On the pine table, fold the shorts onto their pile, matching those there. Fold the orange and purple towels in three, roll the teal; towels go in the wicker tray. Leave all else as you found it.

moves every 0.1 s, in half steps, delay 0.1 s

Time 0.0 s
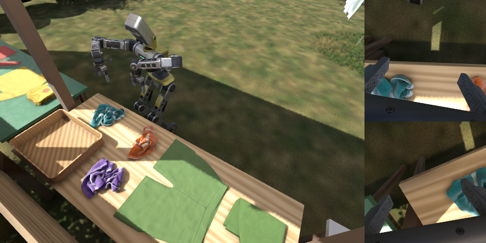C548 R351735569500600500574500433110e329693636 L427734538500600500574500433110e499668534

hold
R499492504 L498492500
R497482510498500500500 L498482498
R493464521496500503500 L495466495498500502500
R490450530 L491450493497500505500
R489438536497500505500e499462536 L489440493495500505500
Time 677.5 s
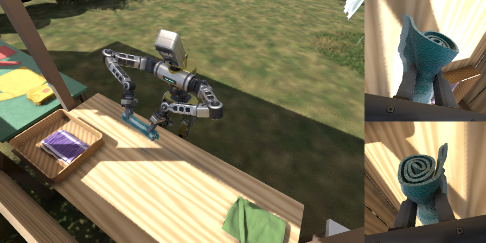C548 R423736464497582443550550571026e380673551 L460737438450583476450450429025e554674429

B496500483
B496500484
B496500485
B497500486
B497500487
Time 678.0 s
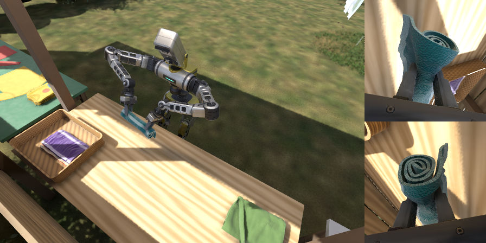C548 R420736470494582443553550568026e382673558 L456737442448583479447450432025e550674428

B497500489
B498500492
B499500495
hold
B500500498
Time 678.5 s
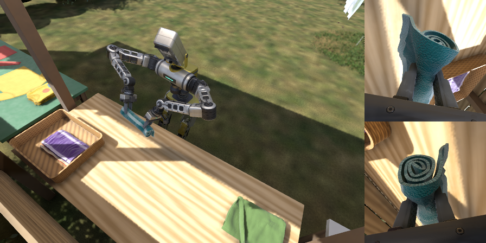C548 R418736475492582444556550566026e383673564 L453737445448583481444450434025e546674428

B499500497
B498500495
B498500492
B498500490
B497500488
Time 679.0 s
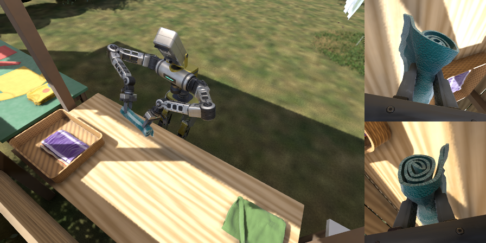C548 R417736477491582444557550565026e384673567 L451736446447583482443450435025e544674427

B496500486
B496500484
B496500484
B496500483
B496500483
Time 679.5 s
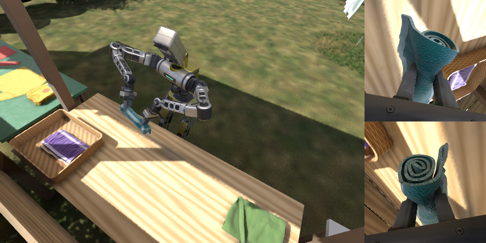C548 R415737483488582444561550562026e387673576 L447737451446583485439450438025e538674427

B496500483
B496501484
B496501485
B497500487
B497499489
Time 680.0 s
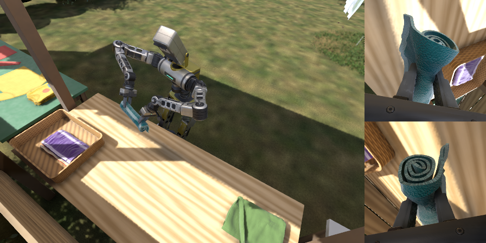C548 R413736490485582445564550558026e391673584 L443737456446583488436450442025e533674427

B498500491
B499500493
R500500500 B499500496
hold
B499500499
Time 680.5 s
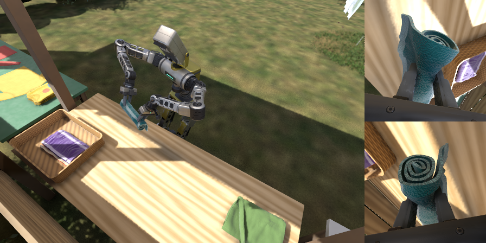C548 R412737493483582446566550556026e392673587 L441737459445583490434450444025e531674427

B499500496
B499500494
B498500492
B498500490
B497500487
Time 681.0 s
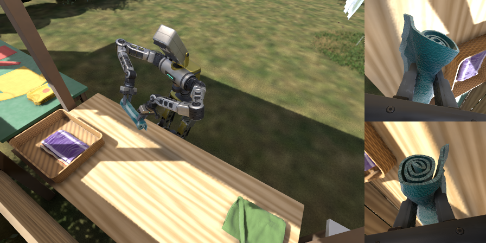C548 R411737496482582446567550555026e394673591 L440737460445583491433450445025e529674427

B497500486
B496500485
B496500484
B496500483
B496500483
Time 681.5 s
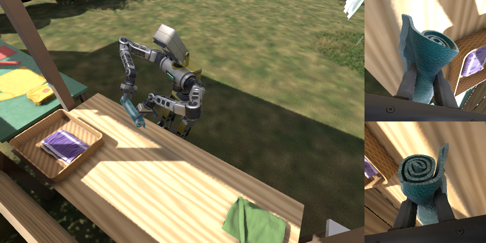C548 R410737503479582447570550551026e398673599 L437737466445583494430450449025e523674427

B496500483
B496500483
B496500484
B496500485
B496500486
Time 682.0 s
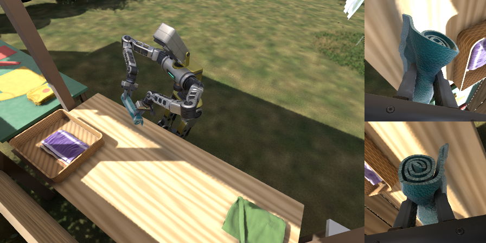C548 R409737511476582448573550547026e403673607 L433737472444583497427450453025e517674428

B497501488
B498501490
B498500492
B498499494
B499500496
